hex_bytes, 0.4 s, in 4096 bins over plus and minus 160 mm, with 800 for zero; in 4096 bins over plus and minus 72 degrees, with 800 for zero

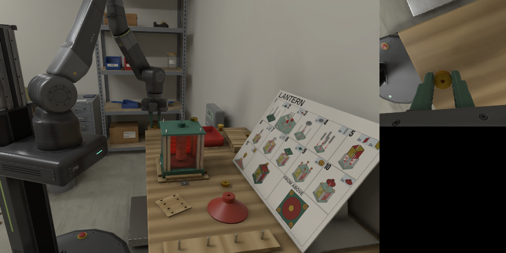R -147 356 1042, 0 100 1, 100 0 -8, 24. Base. Camera 406, 1 32 95, 100 -3 0

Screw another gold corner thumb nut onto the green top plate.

40791952D7FA802509DD5800800800
